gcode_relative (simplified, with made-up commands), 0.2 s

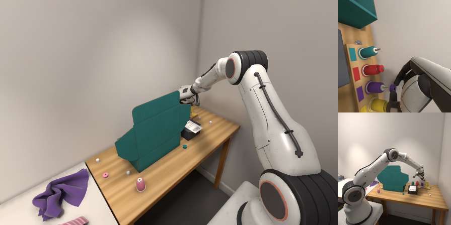R 795 -407 116, 28 -48 -83, 86 50 0, 9, tips 24 45 154, 25 87 157, 9 63 91, -14 60 82, -31 59 74. Base. Camera 97 321 675, 66 -54 -53, -64 -77 -1

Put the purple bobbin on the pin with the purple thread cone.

G91 G1 X0.3 Y0.3 Z0.0 A0.0 B0.0 C0.0 S4.8
M100 (middle) 0.0 0.0 1.2
